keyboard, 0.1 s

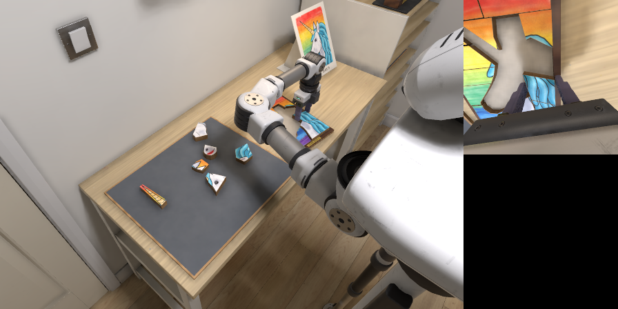R 279 810 945, 0 100 0, 69 0 72, 58. Base. Camera 842, 0 74 67, 100 0 0

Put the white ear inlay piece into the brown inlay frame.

> r5
